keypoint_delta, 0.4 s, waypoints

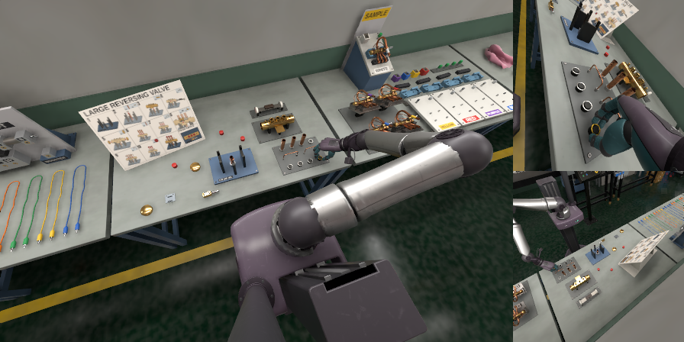R 319 801 489, -3 100 1, -88 -3 47, 17, tips 15 31 124, 23 63 125, 6 63 125, -10 41 62, -22 40 56. Base. Camera 822, 0 89 46, 100 0 0

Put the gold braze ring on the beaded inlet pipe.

R487412500486500506512501492t500503499i500498500m500498500r500500500l500500500 B500500500
